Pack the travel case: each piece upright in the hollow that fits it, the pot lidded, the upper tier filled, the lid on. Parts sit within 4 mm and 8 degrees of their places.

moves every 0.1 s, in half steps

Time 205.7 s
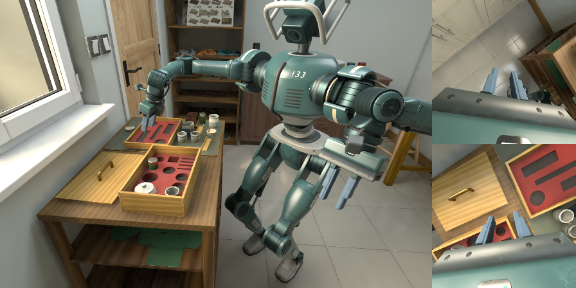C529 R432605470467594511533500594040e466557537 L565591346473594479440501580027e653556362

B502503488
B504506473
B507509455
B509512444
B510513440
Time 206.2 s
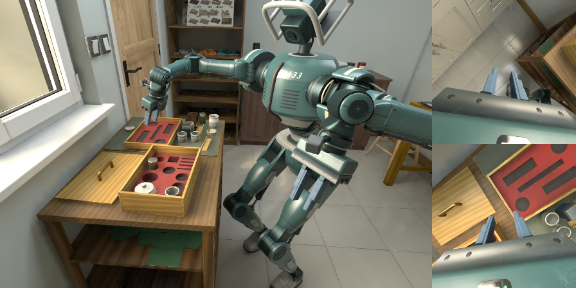C529 R432605487469594516546500589040e474557547 L546591345470594483452500588027e638556350

B510512444
B508510456
B505506473
B501502490
hold
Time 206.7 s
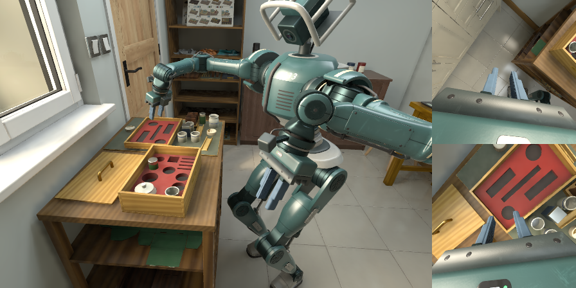C529 R434605500471594519556500583040e485557556 L530591345469594487462500593027e619556338

hold
hold
hold
hold
R515502514
R532506529499500498507
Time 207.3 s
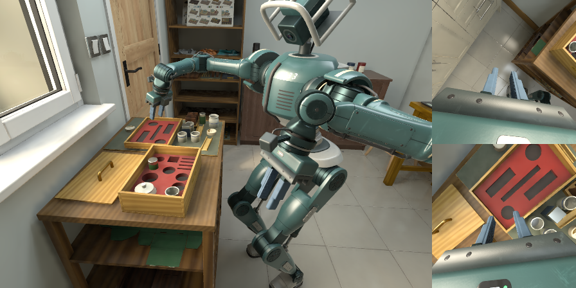C529 R435605501471594519556500583040e485557558 L531591345468594487462500593027e619556339

R550510546497500497500
R568512559495498493509
R577514566494498489500
R580512569493498487507
R580512569492498488500
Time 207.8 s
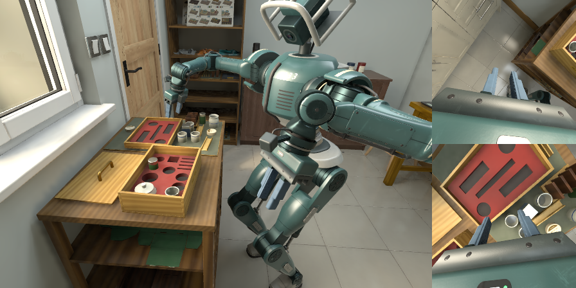C529 R453609517477596515555500584061e500558576 L531591345468594487462500593027e619556339

R582512569491498486505
R582512569493498486500
R582512569493498486500
R582512569491498486500
R580512569491498486500e615496538
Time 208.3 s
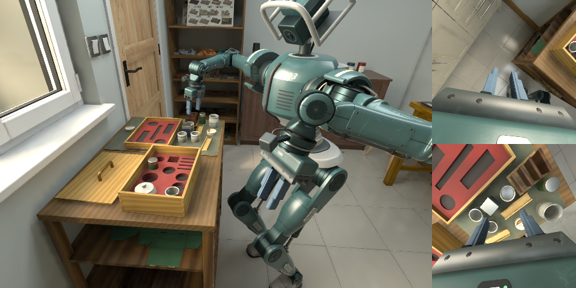C529 R476612536488599506553501585066e528556592 L531591345468594487462500593027e619556339

R580514569493498486500e616500527
R579518567493498486500e619498517
R573522563494498489500
R565526558495498493500
R546526541499500496500
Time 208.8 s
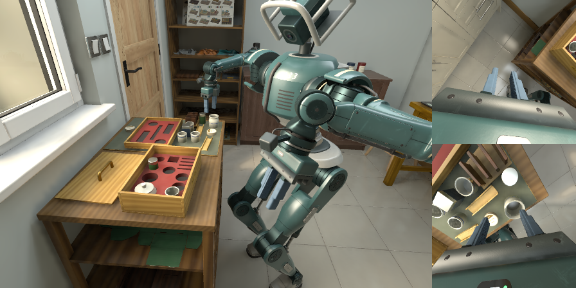C529 R496618554498600500551501586066e560555596 L531591345468594487462500593027e619556339

R525524523
R510516509
hold
hold
hold
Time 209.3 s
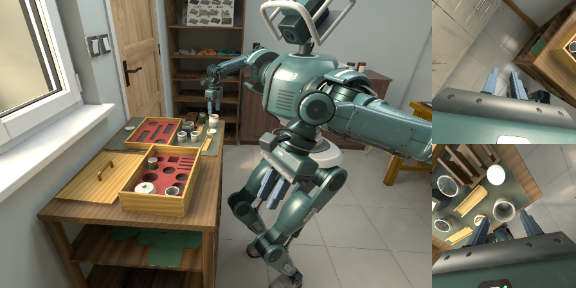C529 R500621557499600500552500586066e564554595 L531591345468594487462500593027e619556339

R501516502
R499532503e492506501
R499544503
R498548501500500500500
R500542500
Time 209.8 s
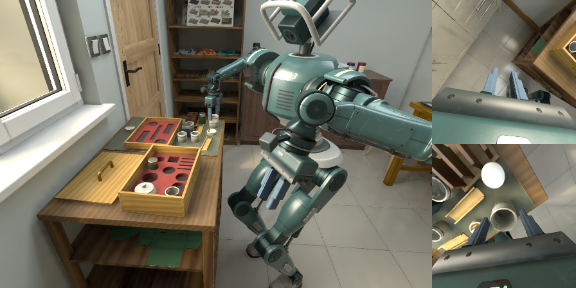C529 R500631558499600500552500586066e561554596 L531591345468594487462500593027e619555339

R502530499
R502516499
hold
hold
R498500501500500500480
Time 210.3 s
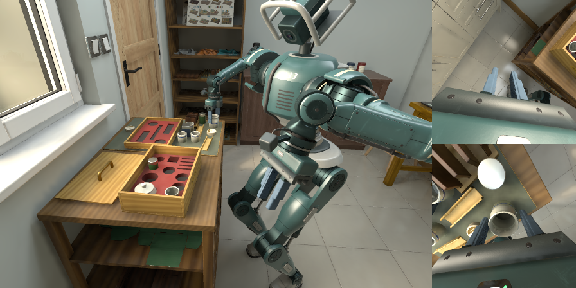C529 R500634558499600500551500586064e560554596 L531591345468594487462500593027e619555339

hold
R500500500
hold
R500498500
R499484496
R496468489
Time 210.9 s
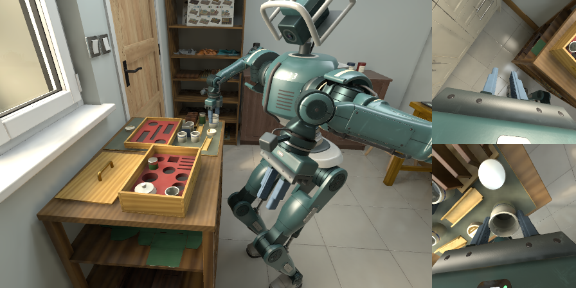C529 R500633557499600500551500586055e560554596 L531591346468594487462500593027e619556339

R486462467e477508502
R476464443e446514502
R466468421e411516500
R461470408e387516493
R457472403
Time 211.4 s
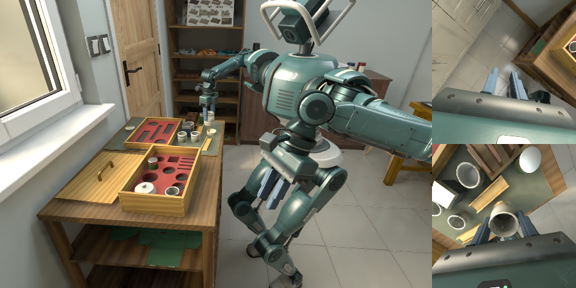C529 R492623540499600500552500586055e542557596 L531591345468594487462500593027e619555339

R457474403
R457476403500500500500
R458478400
R458478400
R456480401
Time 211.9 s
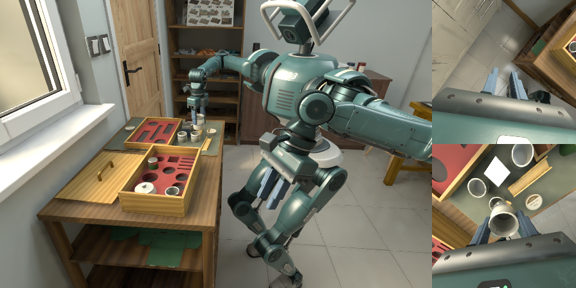C529 R480617513500600501552500586055e508558582 L531591345469594487462501593027e619555339

R456482401
R456482399
R456482399e426488410 Le500502500
R456484399
R458486400
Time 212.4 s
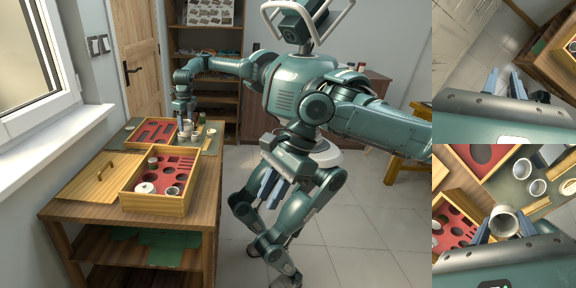C529 R468612485500600500552500586055e485556558 L531591345469594487462500593027e619556339

R458488398
R456490399
R456492399
R456494399
R456496399
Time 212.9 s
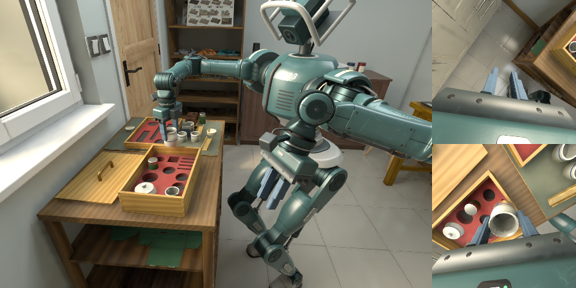C529 R456609457500600500552500586055e475555529 L531590345469594487462501593027e619556339

R456500399
R456506399
R455516403
R458524411
R471536436
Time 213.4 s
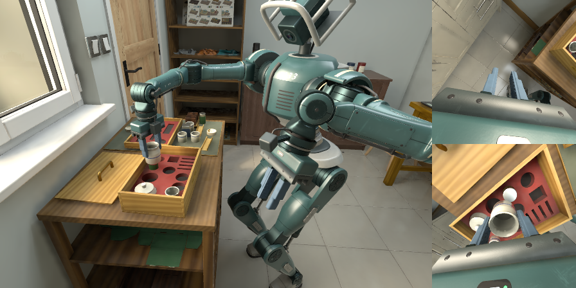C529 R445612430501600500552499586055e478557497 L531591345469594487462501593027e619556339

R483548464
R489548487
R495540498
R499524503
hold
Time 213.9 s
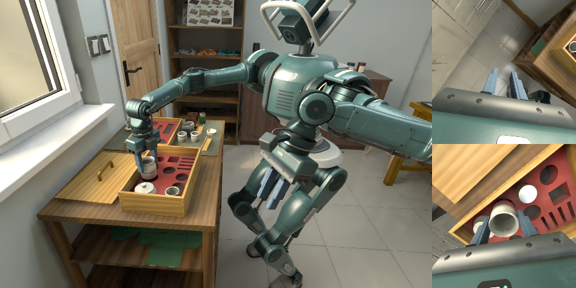C529 R443622425500600500552500586055e480562490 L530591345468594487462500593027e619556339

hold
hold
R500502500
R500504500
R501506502
R501508502
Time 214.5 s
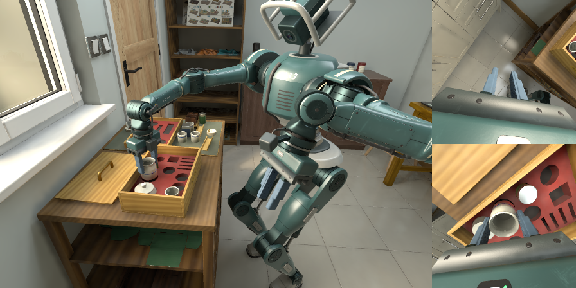C529 R443623425500600500552500586055e480563490 L531591345468594487462500593027e619556339

R500510500
R500510500
R500508500
R500508500
R500510500
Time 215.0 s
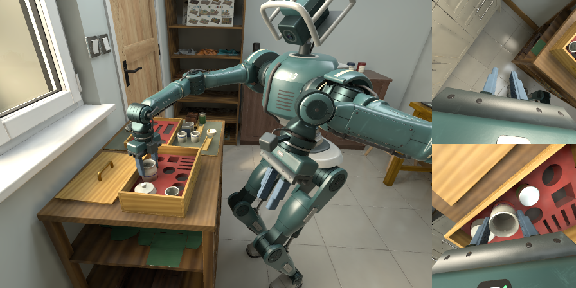C529 R443626425500600500552500586055e480564490 L531591345468594487462500593027e619556339

R500510500
R500510500
R502510499
R502510499
R500508500
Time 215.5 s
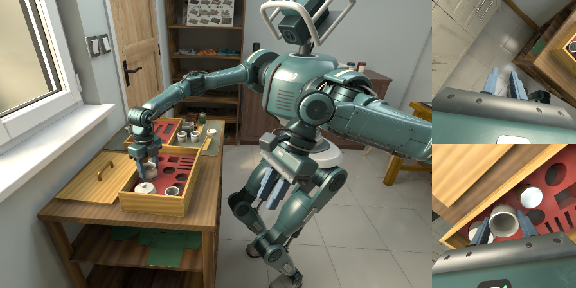C529 R443629425500600500552500586055e481566490 L531591345468594487462500593027e619556339

R500508500
R500510500
R500510500
R500510500
R500508500
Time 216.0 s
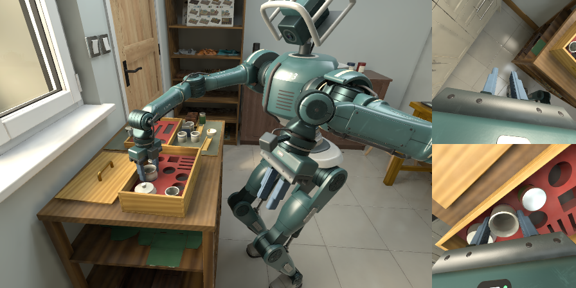C529 R443632425500600500552500586055e481567489 L531591345468594487462500593027e619556339

hold
hold
R500502500500500500510
R500502500500500500505
R500502500
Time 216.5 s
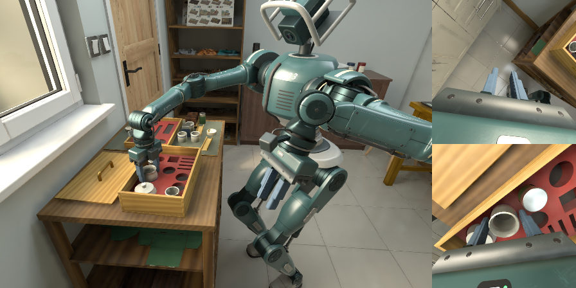C529 R443632425500600500552500586060e481567489 L531591345468594487462500593027e619556339

hold
R500490500
R500472500
R501456502
R502452506
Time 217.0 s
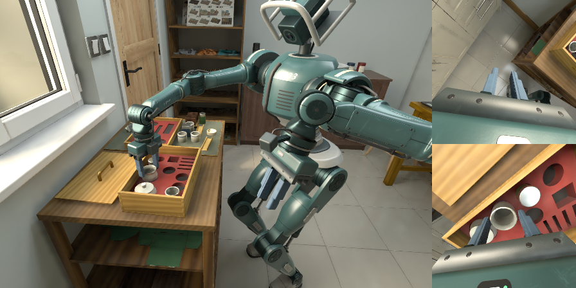C529 R443625425500600500551500586060e480565490 L531591345468594487462500593027e619556339

R506458523
R513470548500498500500
R519480572500496500497
R525486589499492498500
R528488598501490497500
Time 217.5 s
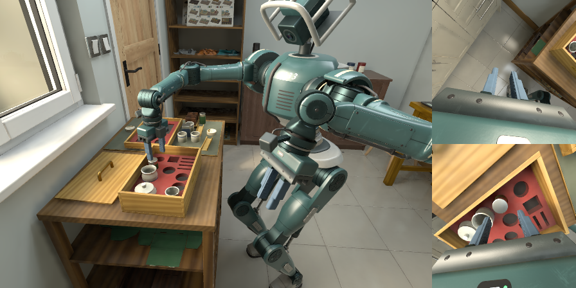C529 R448619443499600499548501588057e475560510 L531591345468594487462500593027e619556339

R528490603501486497500e497484611
R528492603501484497496
R530494602501482497500
R530496602502482499500
R528496603502482499500
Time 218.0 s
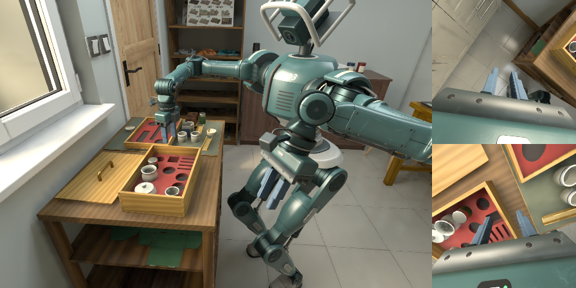C529 R456617471499600500534501594053e478557540 L531591345468594487462500593027e619556339

R528498603501482497496
R529498600499480498500
R529498600500480500500
R528498603502482499500
R527500601502482499497
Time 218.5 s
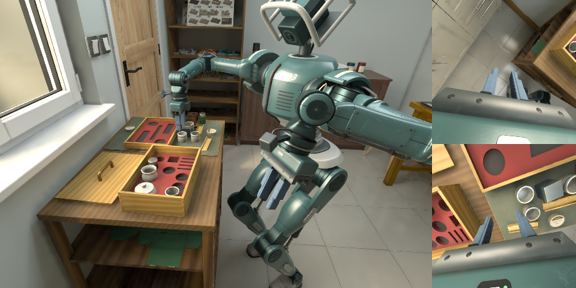C529 R463616499499600500516500599046e491558566 L531591345468594487462500593027e619556339

R529500600502482499500
R529500600499482498500
R527502601499482498500
R527502599502482499500
R527502599502482499500
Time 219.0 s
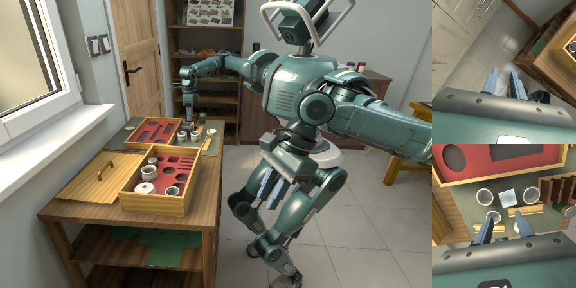C529 R471616526499600500499500600046e513558586 L531591345468594487462500593027e619556339

R528504598500482500500
R529504600500482500500
R527506599500484500500
R527508599502486499500
R528510596502488499500e583504513 Le500498500
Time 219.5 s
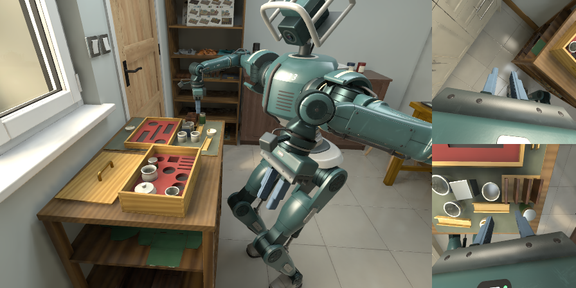C529 R479618554499600500484500599046e539557595 L531591345468594487462500593027e619556339

R526512591500492500500
R519516572
R513518548
R507514527
hold
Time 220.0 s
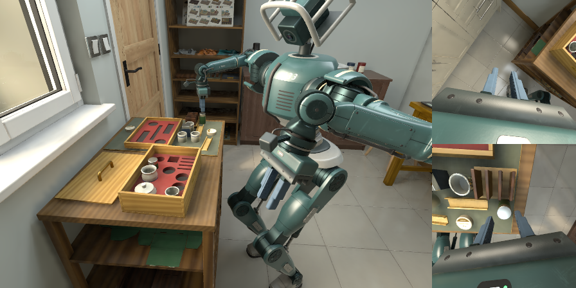C529 R483622568499600500481500598046e553557596 L531591345468594487462500593027e619556339

R501502502
hold
hold
R499512498
R499526498500498500500
R500536500
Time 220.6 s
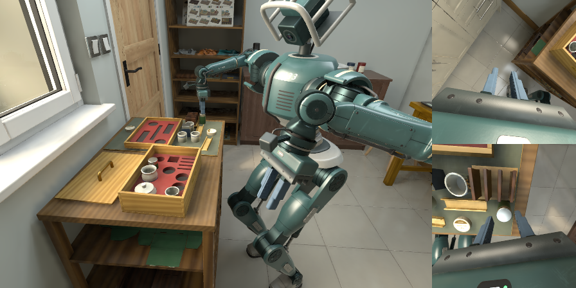C529 R483626568499600500481500598046e552557596 L531591345468594487462500593027e619556339

R500538500
R500532500e492504501
R500524500e494506502
R500512500e496502501
Re500500500
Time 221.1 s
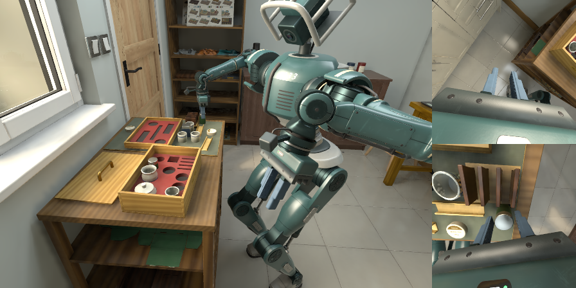C529 R483632568499600500480500598046e550557596 L530590345468594487462500593027e619556339

hold
R500500500500500500480
hold
hold
hold
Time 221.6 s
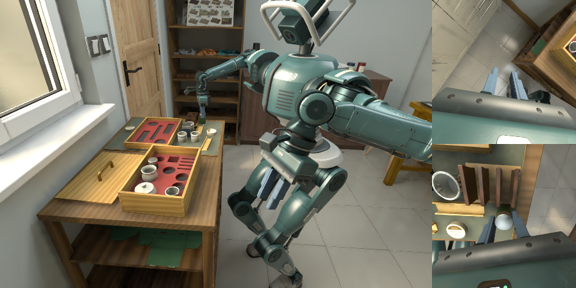C529 R483632568499600500480500598035e550557596 L531591345468594487462500593027e619556339

R500496500
R500480500
R500460500
R500438500
R499426496e511506500
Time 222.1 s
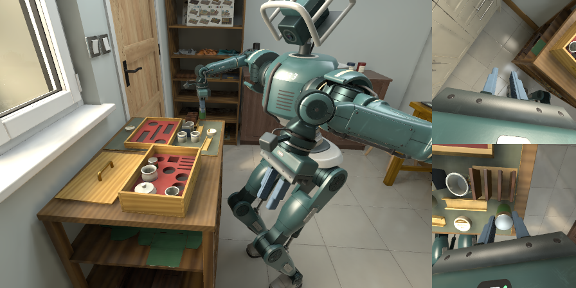C529 R483622568499600500481500598035e552557596 L531591345468594487462500593027e619556339

R493434481
R487448462500498500500
R477458436502494499500
R470466415502490499500
R468474405499484498500
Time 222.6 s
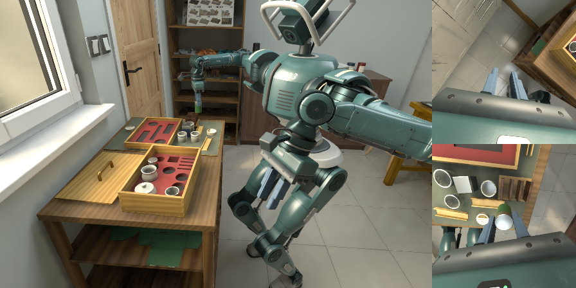C529 R478609552499600501475499597035e542557595 L531591345468594487462500593027e619556339

R468478403497482499500
R465482402498480501500
R467486401500480500500
R466488399500480500500
R466492399500480500500
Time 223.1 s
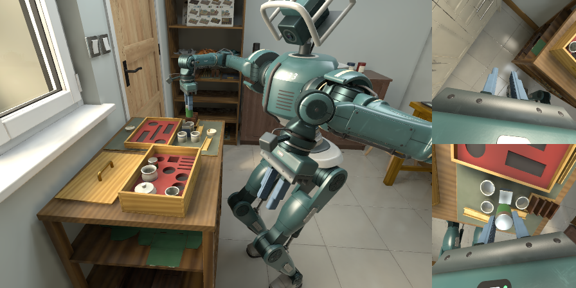C529 R468605524500600501457499590035e515557587 L531591345468594487462500593027e619556339

R467494401498480501500e411492440 Le501500502
R465494402498478501500e417490434
R465496400498478501500e421494426
R466500399498480501500e427496420
R467502401500480500500e434496415
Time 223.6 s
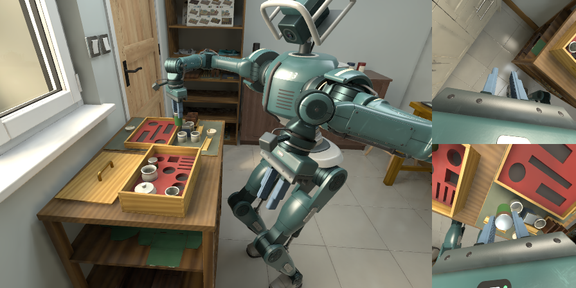C529 R459604497500600500440500580035e492555567 L530590345468594487462500593027e619555339

R467502401501478502500e441498411
R466504399499480503500e449500410
R466508399498480501500e457500407
R465514402498482501500e465498408
R466520404498484501500e471506406
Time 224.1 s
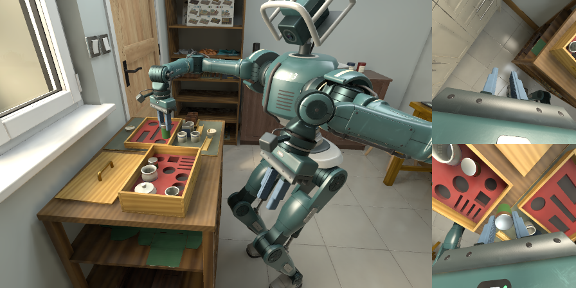C529 R450606469500600500426500567035e478555542 L531591345469594487462500593027e619556339

R469526413498490501500
R477536430498494501500
R485548459
R492552484
R497548497
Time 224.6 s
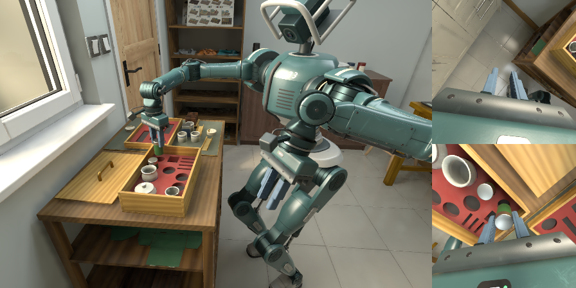C529 R445618456500600500423500564035e475560525 L531591345468594487462500593027e619555339

R500538500
R501522502
hold
hold
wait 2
R499500498
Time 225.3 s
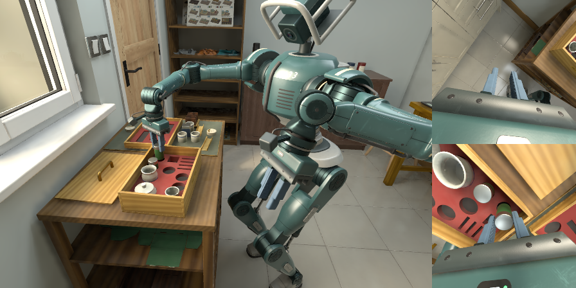C529 R445622456500600499423500564035e475562525 L531591345468594487462500593027e619555339

R499502498
R501506497
R500508500
R500510500
R500510500
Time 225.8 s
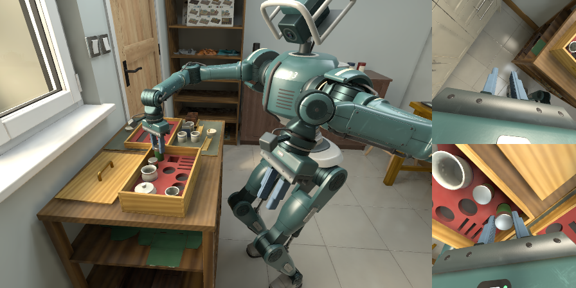C529 R445624456500600500423500564035e475563525 L531591345468594487462500593027e619555339

R500510500
R500510500
R499510498
R499508498
R500508500
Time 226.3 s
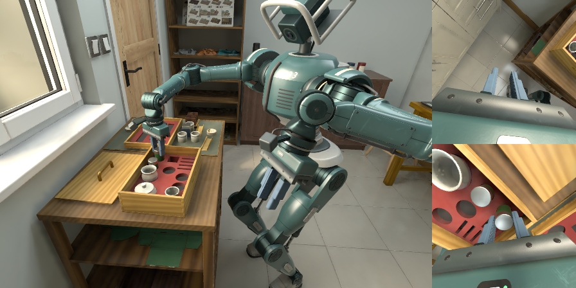C529 R445626456500600499423500564035e475564524 L531591345468594487462500593027e619555339

R501510502
R501512502
R500510500
R500510500
R500508500
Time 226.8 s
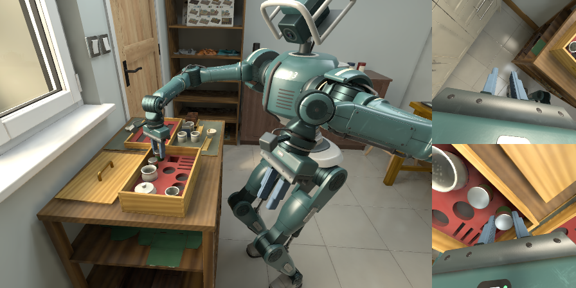C529 R445629456500600500423500564035e475566524 L531591345468594487462500593027e619555339

R500506500
hold
hold
R500502500500500500510
R500502500500500500505
hold
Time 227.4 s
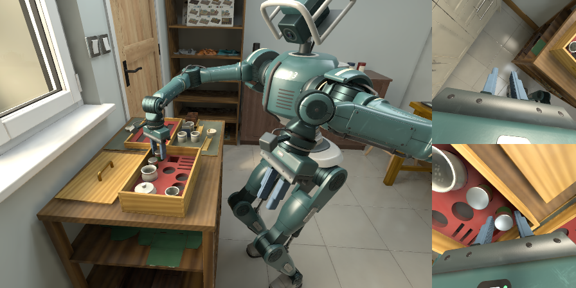C529 R445630456500600500423500564040e475566524 L531591345468594487462500593027e619555339

hold
R500490500
R500472500
R501458502
R503454509
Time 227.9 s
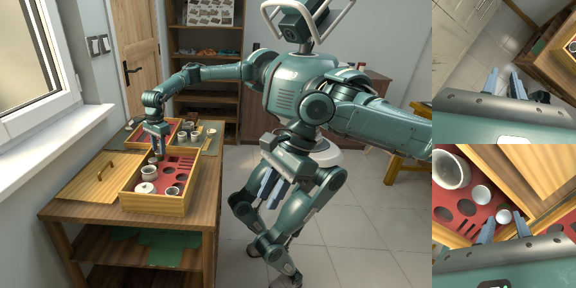C529 R445623456500600499423500564040e475564525 L531591345468594487462500593027e619555339

R507460527500496500503
R514470552500490500500
R518478574500482500503
R522484586500474500500
R524488591500468500503
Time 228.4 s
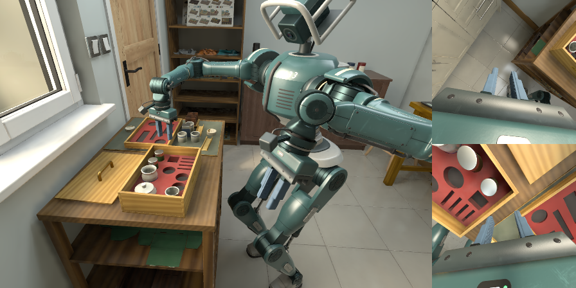C529 R450616474499600499414500551047e478560542 L531591345468594487462500593027e619555339

R525492593502466499500
R524496591502466499500
R526498591501466497500
R526500591499466498500
R524502591500468500500
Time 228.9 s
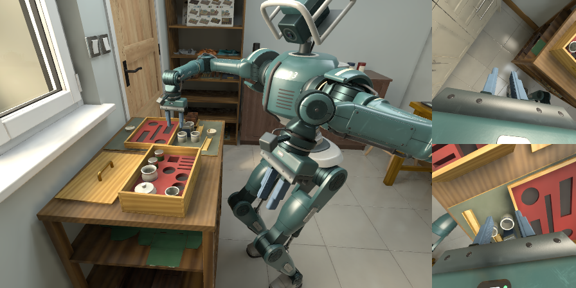C529 R457615499499600499402499521047e490559565 L531591345468594487462500593027e619555339

R524506591502468499503
R524508591502466499500
R523512589500470500500
R523518583500478500500
R519520565500486500500
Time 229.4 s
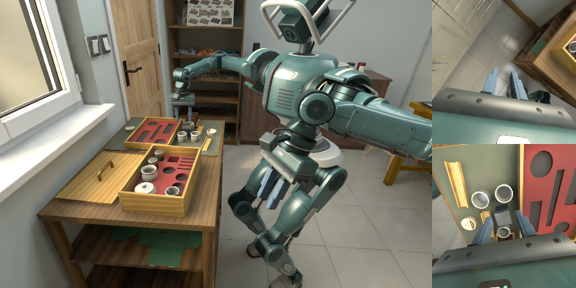C529 R463619523498600500400498495050e508558582 L531590346468594487462500593027e619555339

R511522543501492497500
R505518521
R503508508500500500500
hold
R500500500
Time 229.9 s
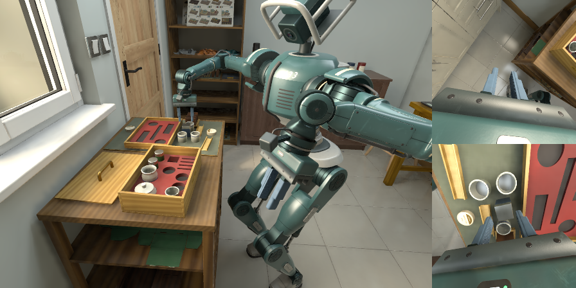C529 R465622528499600500400499492050e513558585 L531591345468594487462500593027e619555339

hold
R498506501
R497518499500502500500
R499530498
R500538500
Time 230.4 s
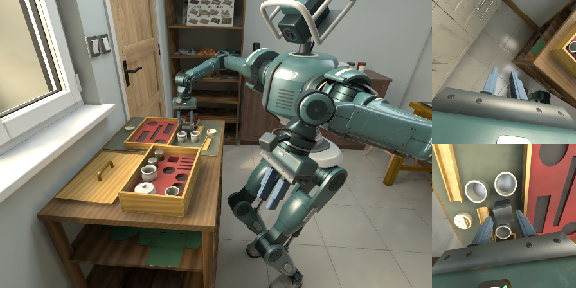C529 R464627528499600500400499493050e512559585 L531591345468594487462500593027e619555339

R501538502
R500530500
R502518499
hold
hold
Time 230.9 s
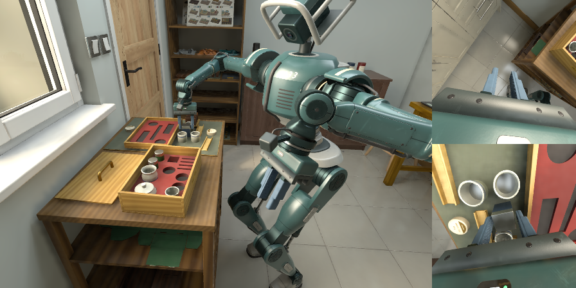C529 R464632528499600500400499493050e511560584 L531591345468594487462500593027e619555339

R500500500500502500480
hold
R500500500500500500500
hold
R500496500
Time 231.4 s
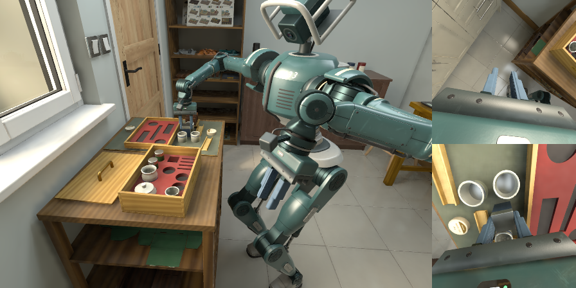C529 R464632528499600500400499494040e511560584 L531591345468594487462500593027e619555339

R500482500
R497462499
R498444494
R499432485
R497432461500502500500
